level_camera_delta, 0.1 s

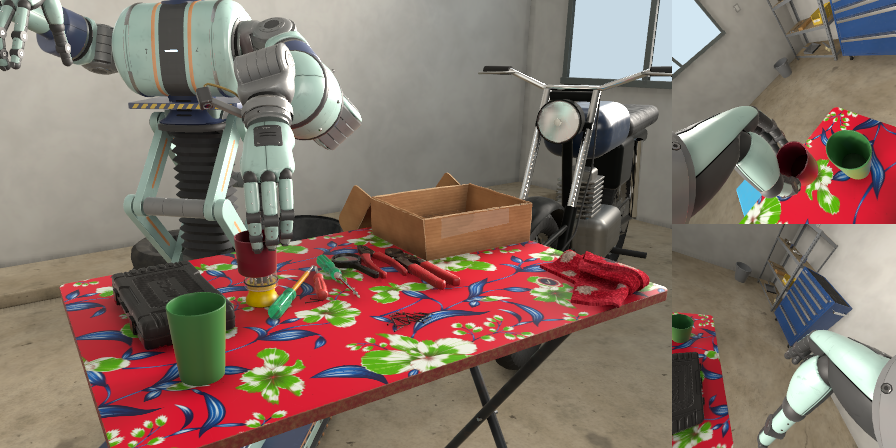R -454 11 958, 0 100 0, -27 0 -96, 96, tips 15 -12 123, 21 106 124, 4 106 125, -13 107 122. L -97 222 715, -1 100 0, -14 0 99, 44, tips 16 -17 125, 21 -78 126, 4 -74 125, -12 -70 122. Camera 1146, -1 28 96, 100 2 0

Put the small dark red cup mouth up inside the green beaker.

R500500500 L453505487500505500485t500494499i499508499m500501500r500500500
